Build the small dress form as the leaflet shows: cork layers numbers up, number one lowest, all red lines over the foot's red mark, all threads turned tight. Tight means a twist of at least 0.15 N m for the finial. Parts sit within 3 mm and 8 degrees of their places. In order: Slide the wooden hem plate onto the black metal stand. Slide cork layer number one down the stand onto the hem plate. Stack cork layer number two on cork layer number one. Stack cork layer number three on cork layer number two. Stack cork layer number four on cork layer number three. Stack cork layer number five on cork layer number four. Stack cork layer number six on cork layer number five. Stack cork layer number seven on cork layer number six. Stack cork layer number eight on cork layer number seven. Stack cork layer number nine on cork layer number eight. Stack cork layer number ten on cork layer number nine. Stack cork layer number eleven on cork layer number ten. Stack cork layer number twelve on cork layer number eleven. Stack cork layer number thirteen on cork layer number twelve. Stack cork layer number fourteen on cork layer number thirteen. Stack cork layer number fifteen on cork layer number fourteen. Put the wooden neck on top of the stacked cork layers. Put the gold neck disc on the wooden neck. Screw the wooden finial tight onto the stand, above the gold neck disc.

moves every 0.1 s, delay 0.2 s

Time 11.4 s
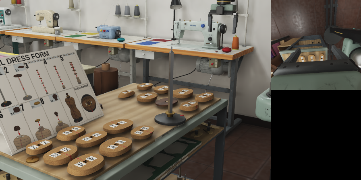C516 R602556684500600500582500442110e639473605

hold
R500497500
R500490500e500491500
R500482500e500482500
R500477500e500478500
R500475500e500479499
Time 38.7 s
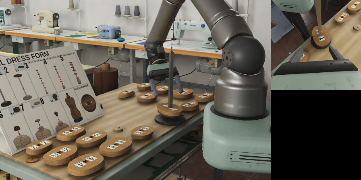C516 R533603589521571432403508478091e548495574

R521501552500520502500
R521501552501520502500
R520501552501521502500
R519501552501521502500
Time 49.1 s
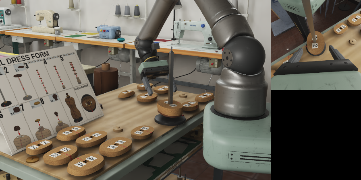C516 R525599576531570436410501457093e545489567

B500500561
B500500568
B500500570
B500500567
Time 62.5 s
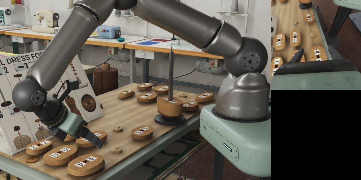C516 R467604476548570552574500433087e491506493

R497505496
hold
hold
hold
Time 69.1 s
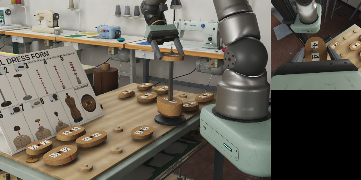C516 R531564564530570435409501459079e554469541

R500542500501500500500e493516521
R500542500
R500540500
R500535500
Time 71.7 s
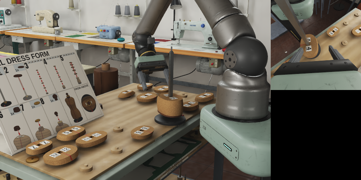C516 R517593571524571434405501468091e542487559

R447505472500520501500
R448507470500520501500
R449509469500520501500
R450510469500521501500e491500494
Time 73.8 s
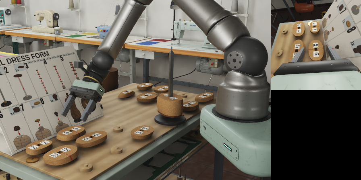C516 R447607530460571442418501557079e522492549

R495521493
R498517497
R500512500
R500508500
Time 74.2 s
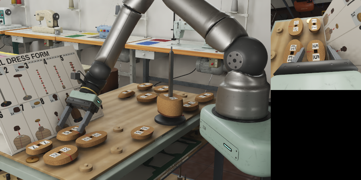C516 R445616526460571442418501557079e518498551

hold
R500506501500500499489
hold
R500504500
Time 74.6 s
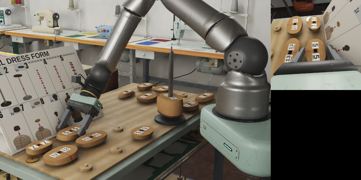C516 R445618526459570442418499557076e517501553

hold
R500502500501501499493
R500497500
R501488500501500500500
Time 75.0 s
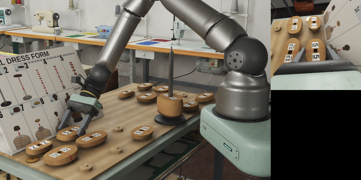C516 R445618526460570441418500557073e517501553

R504474501500499500500
R509464504499497500500
R521458508499493500500
R533455512500490500500
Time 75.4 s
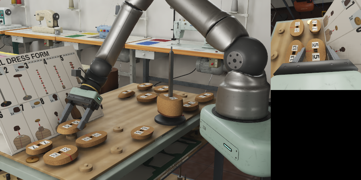C516 R446610527460571442417500556073e519496550

R541455515500488500500
R544457517499486500500e531474493
R545458518499486500500
R546458518499486500500
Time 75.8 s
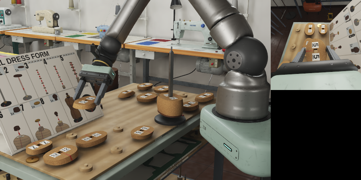C516 R461591532469571436410499543073e530482545

R546458517499486500500
R546458518499485499500
R547459518499485499500
R547460519499485499500
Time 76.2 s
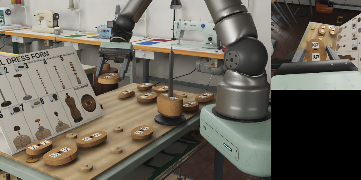C516 R480572541482570431403499524073e543472540

R547460520499485500500
R548461520499485500500
R549464521499484499500
R550468523499483499500
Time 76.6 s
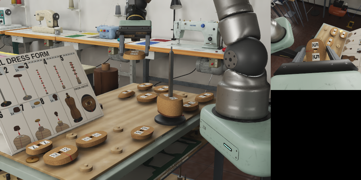C516 R501555549498570429400499502073e552466535

R547478524500482500500e512499502
R543489523500482500500
R534505519500483499500
R523516515501485500500
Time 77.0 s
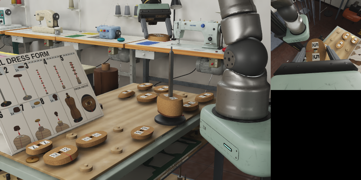C516 R522543559516570430403500477073e558464532

R513518510501490500500
R506513506501494500500
R502507503
hold
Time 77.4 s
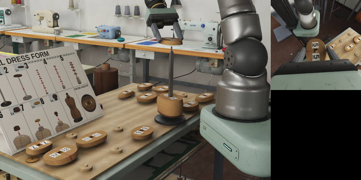C516 R531549565528570435408500460073e558465536

hold
hold
hold
R501504498
R502508497500500499500
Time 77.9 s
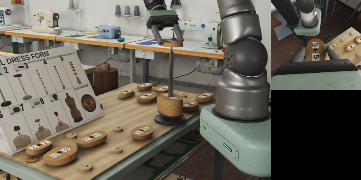C516 R531550565529571436409500459073e558466537

R502512498
R501514499
R500515500
R500517500
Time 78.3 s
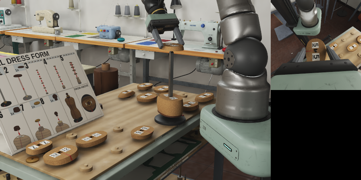C516 R532554564530570436409501459073e558466537

R500522500
R500528500
R500536500e495512519
R500542500
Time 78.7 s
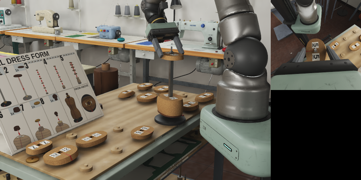C516 R532563564530570436409501459073e556468541

R500544501
R500543500
R500540500
R500534500
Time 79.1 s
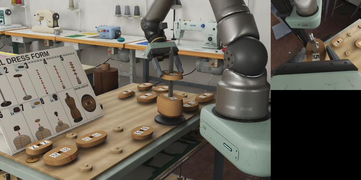C516 R532581565530570435409501459073e553475550

R500526500
R500518500
R500511500
R500506500
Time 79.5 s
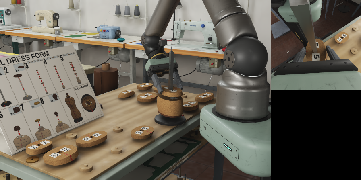C516 R532595564530570436409501459073e549482557

R500503500
R500501500500500500513
hold
hold
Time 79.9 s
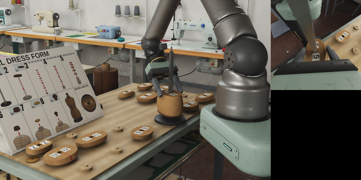C516 R532597564530571436409501459073e548484559

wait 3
R498495504e504500502
R496490509e504500501
R495487513
R494485516
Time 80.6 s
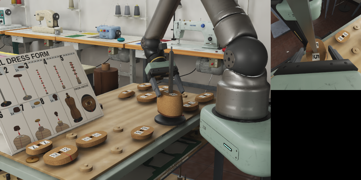C516 R531596565530571436409501459086e548484559

R496486520499504500500
R501490523499510500497
R510496523500517500500
R518500523500523500496
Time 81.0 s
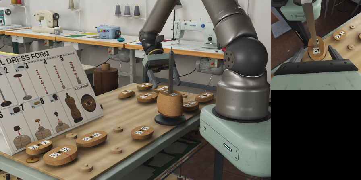C516 R529590572528570435408501461086e549484559

R523506523500527500500
R525511524500529501500
R527515524500529501500
R528518524501529500500e531510514
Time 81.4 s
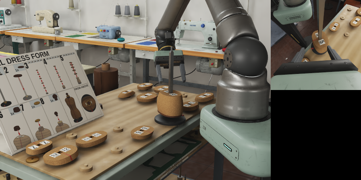C516 R536590583506570429400501492079e557486564

R527519523501528500500
R526520522500526500497
R521519518500521500500
R517517514501517500500
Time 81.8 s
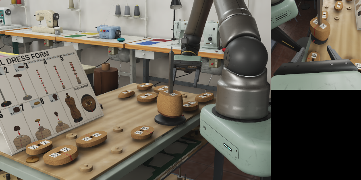C516 R547597593475570434407500536079e570490570

R510513509501511500500
R505510504500505500500
R502506502
hold
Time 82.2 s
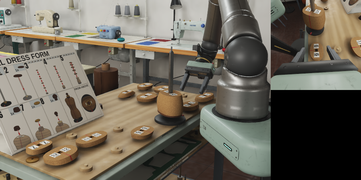C516 R555605600458570443419500559076e577495574

R500500500
hold
hold
R497504497
R495509494
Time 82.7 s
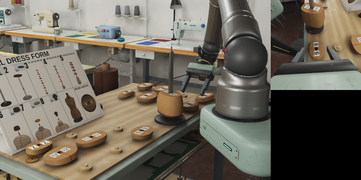C516 R555606600458570443420500560076e578496575

R493517491
R493522491
R495522494
R498517497
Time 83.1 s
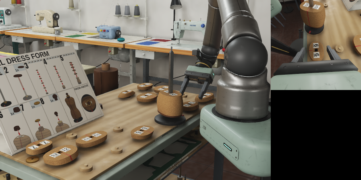C516 R553610598458571443420500560076e577498576

R500512499
R500508500
R500504500
R500501500500500500484
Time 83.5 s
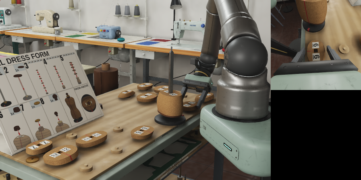C516 R552618596458570443420500559076e576502579

hold
hold
hold
R500499500
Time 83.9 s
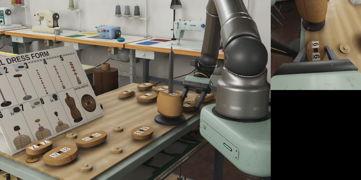C516 R552619596458570443420500559067e576503579

R500493500500500500492
R500485499
R499470499500499500500
R497456498500496500500e498472481
R495447495499490500500e495470477
